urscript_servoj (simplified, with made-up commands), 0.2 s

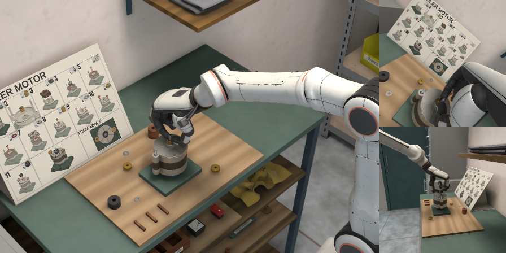R joints 4 4 113 -6 28 -9, 648 -15 143, 3 -1 -100, 100 -4 3, 0, tips 25 50 154, 26 81 156, 9 62 100, -14 58 89, -30 56 81. Torso joints 411. Camera -165 944 1325, 46 -59 -67, -78 -63 2
servoj([0.0635, 0.0691, 1.9752, -0.1071, 0.4852, -0.1572])
rq_move(255)
set_thumb([0.025, 0.050, 0.154])
set_index([0.026, 0.081, 0.156])
set_middle([0.009, 0.062, 0.100])
set_ring([-0.014, 0.058, 0.089])
set_little([-0.030, 0.056, 0.081])
set_torso([0.411])

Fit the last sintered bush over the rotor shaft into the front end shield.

servoj([0.1039, 0.0949, 1.9682, 0.1486, 0.5012, -0.5339])
set_thumb([0.025, 0.057, 0.152])
set_index([0.027, 0.075, 0.155])
set_middle([0.009, 0.062, 0.099])
set_ring([-0.014, 0.058, 0.088])
set_little([-0.029, 0.057, 0.079])
